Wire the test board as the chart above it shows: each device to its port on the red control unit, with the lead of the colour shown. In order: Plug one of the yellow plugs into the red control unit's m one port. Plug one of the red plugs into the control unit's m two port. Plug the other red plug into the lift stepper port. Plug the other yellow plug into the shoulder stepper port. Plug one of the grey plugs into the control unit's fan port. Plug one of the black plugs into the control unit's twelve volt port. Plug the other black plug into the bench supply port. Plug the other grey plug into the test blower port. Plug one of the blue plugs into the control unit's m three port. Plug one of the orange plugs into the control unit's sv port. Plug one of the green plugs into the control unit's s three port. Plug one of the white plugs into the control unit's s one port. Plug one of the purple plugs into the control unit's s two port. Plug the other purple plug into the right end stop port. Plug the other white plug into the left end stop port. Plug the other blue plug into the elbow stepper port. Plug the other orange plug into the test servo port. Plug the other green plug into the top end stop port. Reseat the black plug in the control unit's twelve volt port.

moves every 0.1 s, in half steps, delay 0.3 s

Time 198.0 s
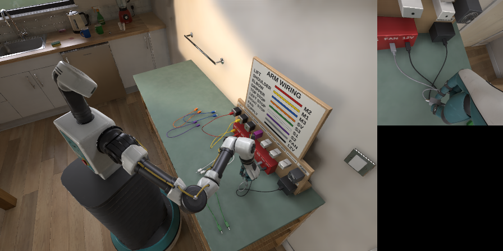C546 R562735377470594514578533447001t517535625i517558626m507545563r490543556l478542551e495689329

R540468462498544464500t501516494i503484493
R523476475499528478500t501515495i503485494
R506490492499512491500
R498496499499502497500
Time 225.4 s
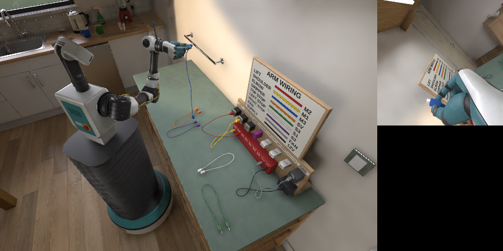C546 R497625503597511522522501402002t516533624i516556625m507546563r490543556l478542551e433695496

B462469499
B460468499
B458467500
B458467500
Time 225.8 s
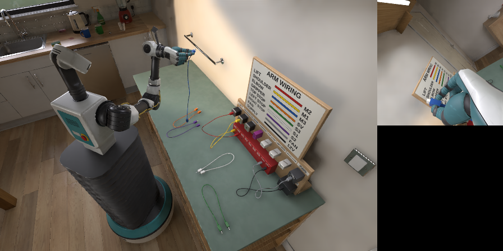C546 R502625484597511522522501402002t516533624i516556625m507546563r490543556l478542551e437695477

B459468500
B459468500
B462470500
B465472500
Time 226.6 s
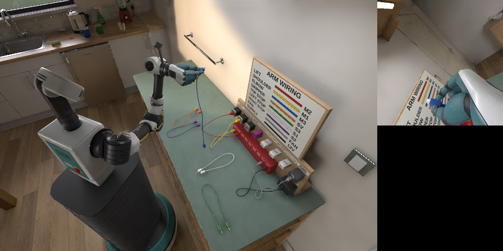C546 R511625441597511522522501402002t516533624i516556625m507546563r490543556l478542551e445695435

B486489499
B490492500
hold
hold
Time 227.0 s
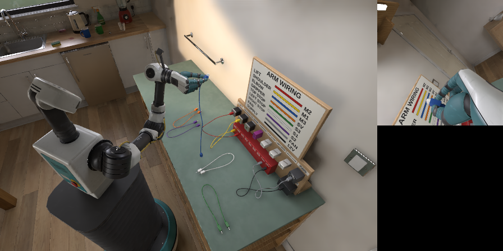C546 R513625428597511522522502402002t516533624i516556625m507546563r490543556l478542551e447695424

hold
hold
hold
hold
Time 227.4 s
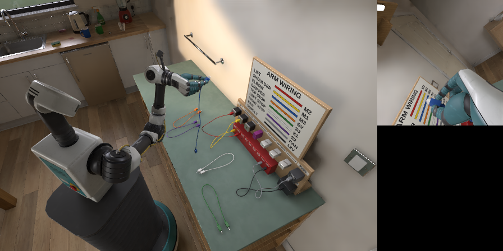C546 R513625427597511522522501402002t516533624i516556625m507546563r490543556l478542551e448695423

hold
hold
Rt503514495i502488495
hold
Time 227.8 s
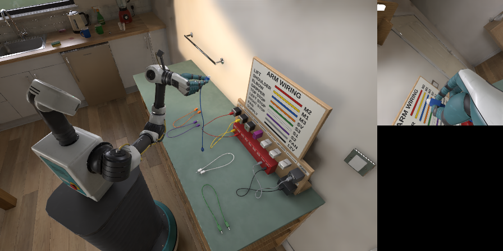C546 R513625427597511522522501402002t516533624i516556625m507546563r490543556l478542551e448695423

hold
hold
hold
Rt501512496i502486495
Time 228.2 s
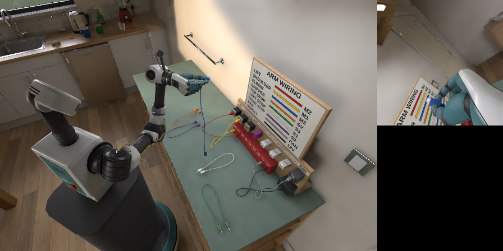C546 R513625427597511522522501402002t517534624i516557625m507546563r490543556l478542551e448695423

hold
hold
R504500502503494499500
R513502505503484497500
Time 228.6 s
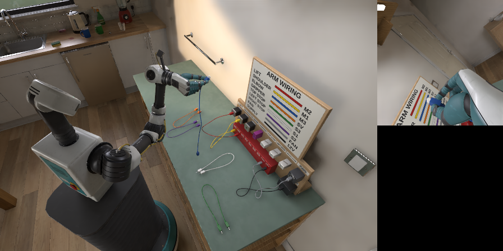C546 R513625427597511522522501402002t517534624i516557625m507546563r490543556l478542551e448695423

R526506515507470494500
R536508522510458491500
R536508528514448488500t501514495i502485494
R531504530516444487500t501517494i503482493
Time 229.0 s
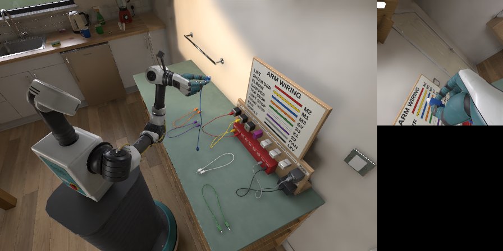C546 R516626428595510529529503404002t517534624i516557625m507546563r490543556l478542551e449698421

R521500533517444485500t502520493i504479491
R509496534515442485500t503523491i505477489
R496492535515440485500t503526489i505474487
R486488533515440485500t503529487i506472485
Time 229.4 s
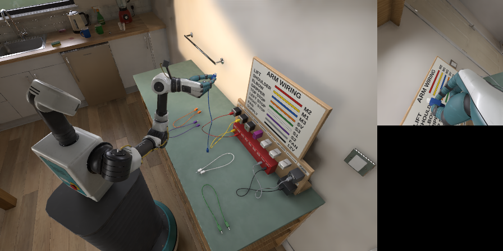C546 R523627435579498561561508421002t516534624i516556625m507546563r490543556l478542551e454705415

R476488531514442487500
R468488530514440487500
R458488528512440488500
R448490526511440489500
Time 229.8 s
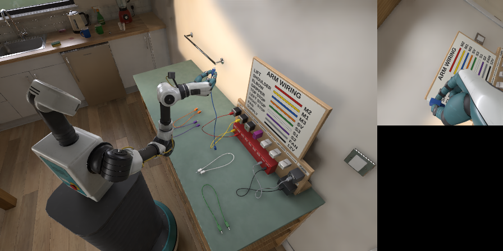C546 R521626445542481589591506458001t516535624i516556625m507546563r490543556l478542551e461711406

R438490524509438493500
R432492521507438494500
R426496516506438496500
R423500513503438497500
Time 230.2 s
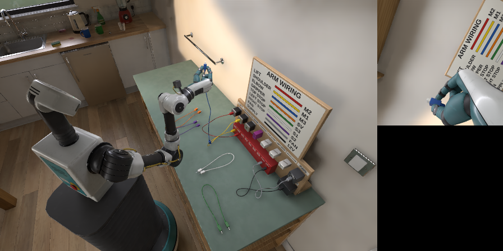C546 R512624450506473596600501494001t516535624i516556625m507546563r490543556l478542551e472716393

R418502509502436501500
R418506504498438504500
R428518500496448505500
R446528499497460503500
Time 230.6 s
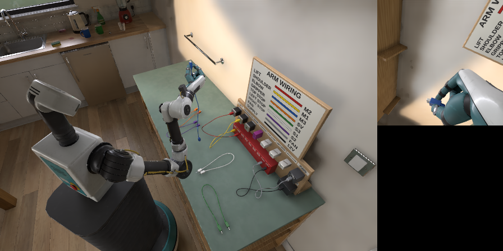C546 R494624454460469586591498542001t516535624i516556625m507546563r490543556l478542551e484716376

R470544500499472502500
R489554500500486500500
R504564500
R510564498t502521492i504478490
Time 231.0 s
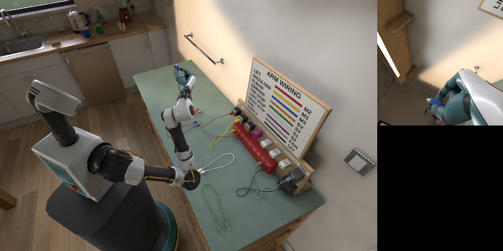C546 R482630454437469571575501566001t516535624i516556625m507546563r490543556l478542551e490714361

R512566498t501513496i503486495m500500499r500500499
R511562500t501512496i502487495
R516546503496500505500
R526524506492500510500
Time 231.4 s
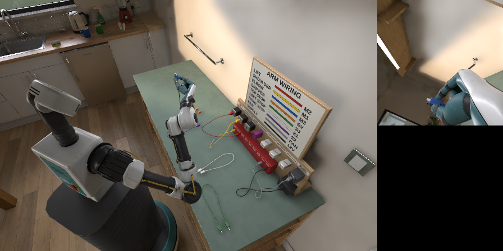C546 R484644453436469570574501568001t516534624i517556625m507546563r490543556l478542551e489716346

R545494512483504519500
R563474516477508529500
R575472517471512538500t502514496i503485494m500500501r500500501
R584484516469514543500t501513496i502487495
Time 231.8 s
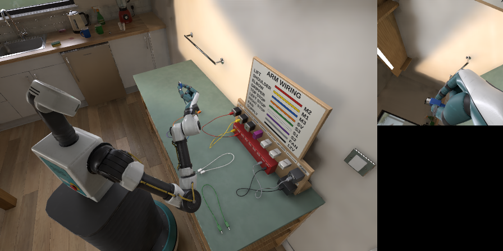C546 R489651454438468572573508567002t516534624i516556625m507546562r490543555l478542551e491713340

R588506513469514548500t501514495i502485494
R588528509468516550500t501513496i502487495
R584550503469518548500
R580568497471518548500
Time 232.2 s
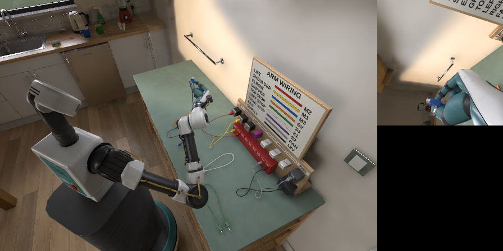C546 R509648457456468584570546555002t516534624i516556625m507546563r490543556l478542551e499703342

R570580493474518546500t502516495i503484494
R563588490476518542500t502514495i502486494r500500499
R556594487477516538500t502513496i502487495
R552600485480516537500
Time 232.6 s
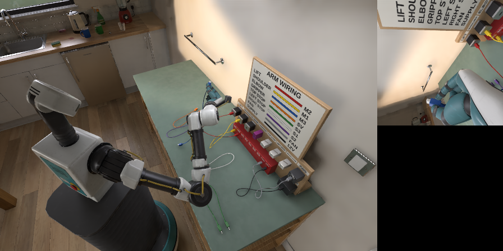C546 R527662457477474594554577535002t516534624i517556625m507546563r490543556l478542551e501699339

R546604485482516533500
R539604484482516532500
R536606482485514531500
R533608484486514529500
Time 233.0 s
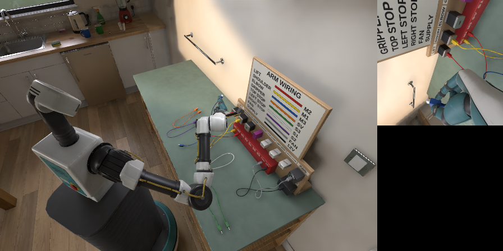C546 R538680454492482598536591520002t516534624i517556625m507546563r490543555l478542551e499700336

R529608482486514527500
R527608483487514525500
R525610482488514523500
R522610483489512521500
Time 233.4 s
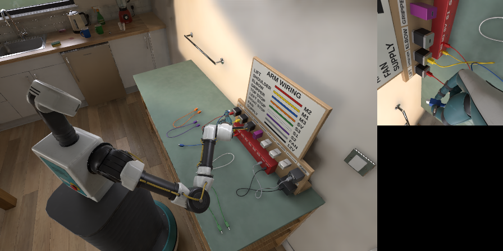C546 R547704451505492600516598507002t516534624i517556625m507546563r490543555l478542551e496705336

R520610484490512519500
R520604489493510517500t502514495i501485494
R522596499495506511500t502513496i501487495
R526584505496504505500t502516495i502484494
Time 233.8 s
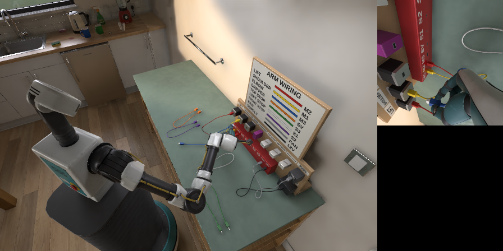C546 R553728447515501599500600499002t516534624i517556625m507546563r490543555l478542551e491713339

R525568508t502519493i503481492
R520550509t502522492i504478490
R512530507t503525490i505475488
R506514502499502502500t503527488i506473486
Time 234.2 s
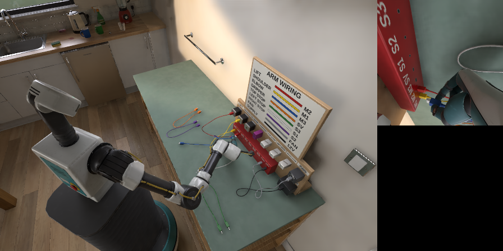C546 R558748446519505598493600496002t517534624i516556625m507546563r490543555l478542551e488718349

R500502500t502520493i504479491
Rt501512496i502487495m500500499
hold
hold
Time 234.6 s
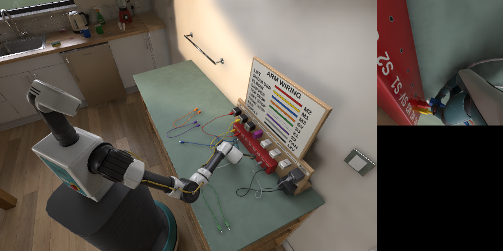C546 R561754448519506598492600496001t517535624i516556625m507546563r490543555l478542551e487718353

hold
hold
R501494498
hold
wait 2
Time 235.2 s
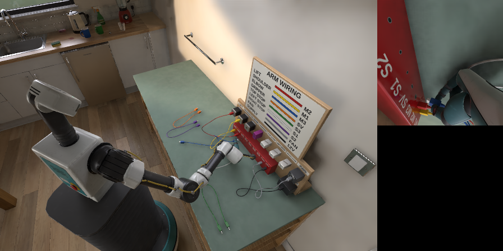C546 R561754448520506598492600496002t517534624i516556625m507546562r490543555l478542551e487718354

R503496503499498497500
R510498507496498494500
R517500511494498493500
R521500513493498491500
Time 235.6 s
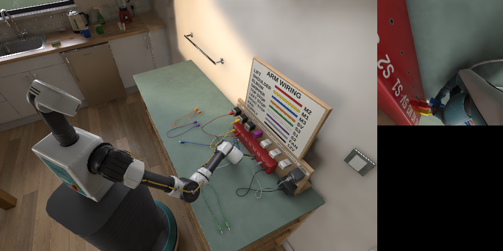C546 R562754448519506598493600495002t517534624i516556625m507546562r490543555l478542551e488718354

R517498511494498493500
R510496507
R507496503
R506496502
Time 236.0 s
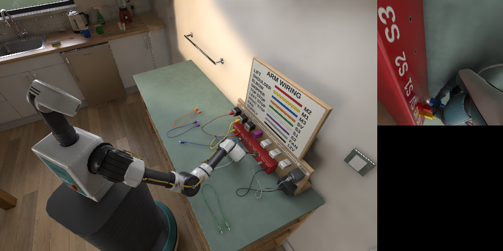C546 R566755450518509598498600491002t517534624i516556625m507546562r490543555l478542551e488716362

R504496502t500512496m500499501
hold
Rt501514496i503485494
Rt501517494i503482492
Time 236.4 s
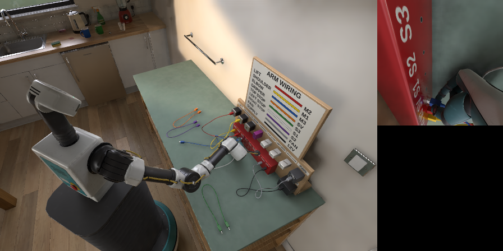C546 R568755451518510598498600491002t516534624i516556625m507545562r490543555l478542551e489714364

Rt502520493i504479491
Rt502523491i504477489
Rt503526489i505474487
R501494503t504529487i506472485
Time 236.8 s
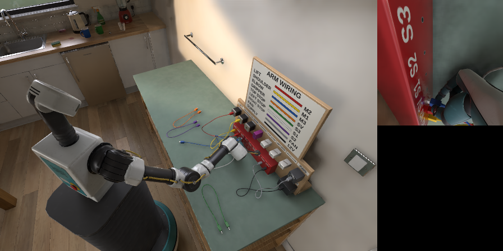C546 R568755451518510598498600491001t516534624i516556625m507545563r490543555l478542551e489714365

R505492504t503528488i505471485
R507492505
R508490508
R509488510
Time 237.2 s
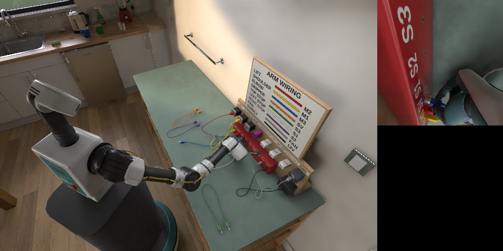C546 R568755451518510598497599490001t515535624i516556625m507545563r490543555l478542551e489714365

R511488511
R512488512t507526489
R512486514
R510486513t507526488
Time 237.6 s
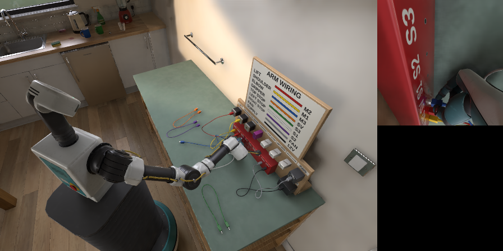C546 R569756451517510598497599490000t512536623i516557625m507545563r490543555l478542551e490712367

hold
hold
R504488510
R501488507t508523490
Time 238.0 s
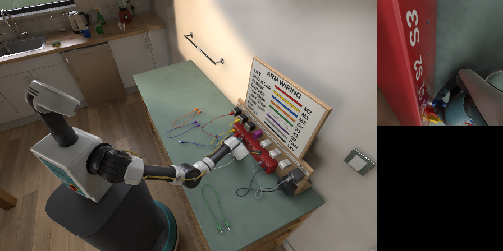C546 R570756451517511598497599490000t510538622i516558626m507545563r490543555l478542551e490712368

R496488505
R491490501
R486490498
R483492495
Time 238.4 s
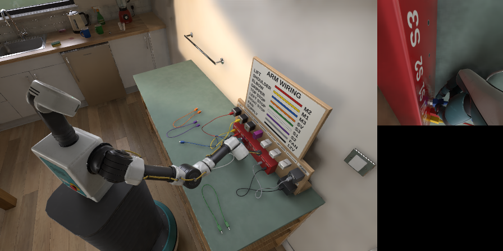C546 R569756451518510598497599490000t511538622i516559626m507545563r490543555l478542551e490713367

R482494492t504522491i506472486
R486494492t503519493i505474488
R492496494t502512496i503483493m500501499
Rt502511497i503485495
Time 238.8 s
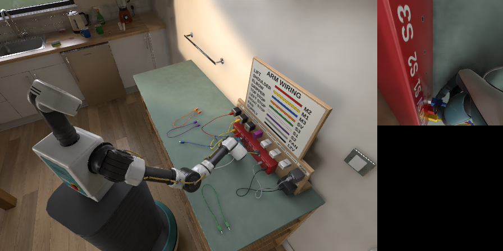C546 R567755451518510598498600491000t513537623i516558626m507545563r490543555l478542551e489715363

hold
Ri502486495
hold
hold
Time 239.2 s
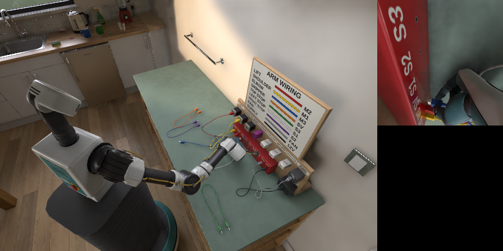C546 R566755450518510598498600491002t513534624i517557626m507546562r490543555l478542551e489716362

R496496498502504505500
R496496500502508512500
R496494500502510520500
R496494500503512523500t502514495i502487495m500499501
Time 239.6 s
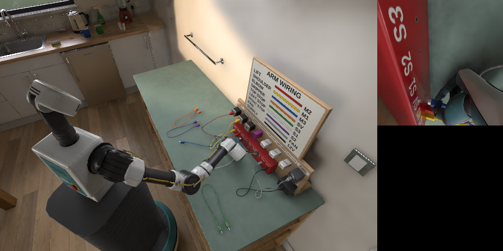C546 R566755450520509598495600492002t512534624i516556626m507546562r490543555l478542551e489716362

R502494501503510519500
R504496502502506512500
R505496504
R505496504
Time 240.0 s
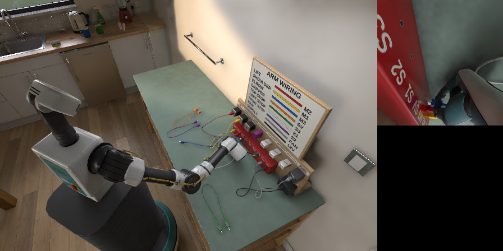C546 R567755450525510596481598494001t512535623i516557626m507545563r490543555l478542551e489714363

R504496502
R502494501
hold
Rt503514496i503485494
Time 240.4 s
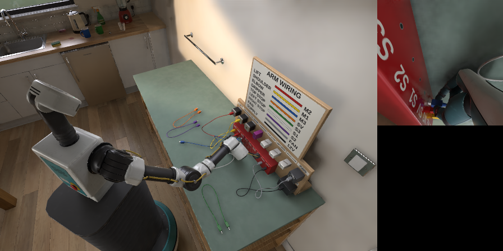C546 R568755451526511596479598495001t511535623i516557626m507545563r490543555l478542551e490713366

Rt503517494i503482492
Rt504520493i504479491
Rt505523491i505476489
R500494500t505527488i505473486
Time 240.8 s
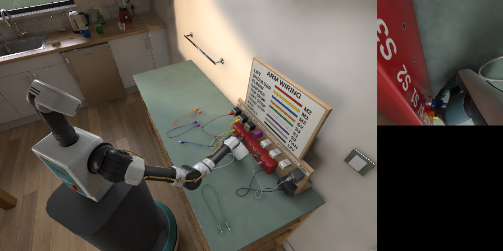C546 R569755451526511596479598495001t511535623i516557625m507545563r490543555l478542551e490712366

R503492503t506528487i506471485
R507492505
R508490508t507526488
R508488508
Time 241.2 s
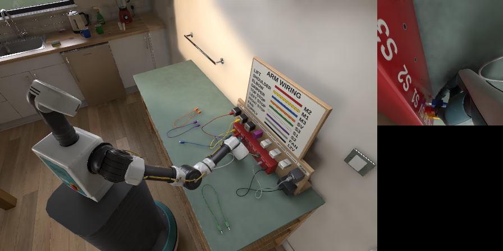C546 R569755451525511596479598494000t509537622i516557625m507545563r490543555l478542551e491712367

R509486510
R509486510t510524490
R511486511
hold
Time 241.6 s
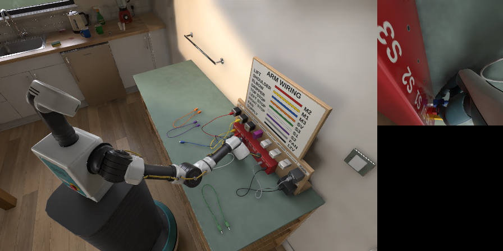C546 R570756451525511596479598494000t508539621i516558626m507545563r490543555l478542551e491710369

hold
hold
R507486514
R508486516503502497500
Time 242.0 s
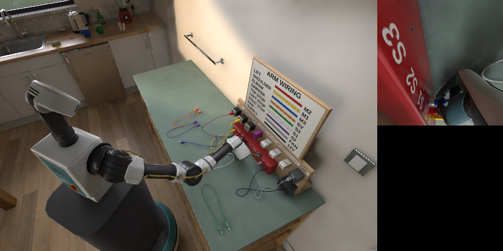C546 R570756451525512596479597494000t507540621i516559626m507545563r490543555l478542551e492709370

R510486517
R511486520
R511486520503500497500
hold
